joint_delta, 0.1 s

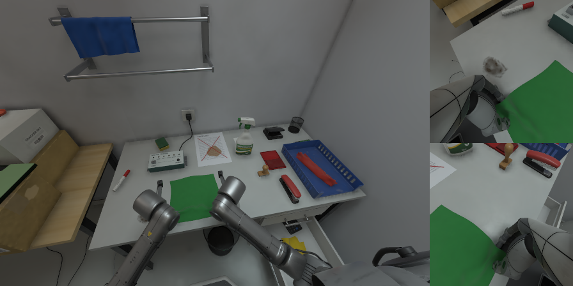R joints 5 14 -40 118 8 -108 136, 447 -99 766, 12 59 -80, 6 -81 -58, 26, tips 15 29 134, 25 71 135, 7 72 135, -11 72 132. L joints 5 14 -38 118 9 -107 132, 451 105 767, 11 -60 -79, -9 -80 59, 26, tips 15 -30 134, 25 -71 135, 7 -72 136, -11 -72 131. Torso joints 772. Base. Head -11 43. Camera 134 -16 1476, 72 -15 -68, -20 -98 0

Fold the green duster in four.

R535506445481458443542499t500500500i500500500m500500500 L532500447478444438535499t500500500m500499500r500500500 B500500500
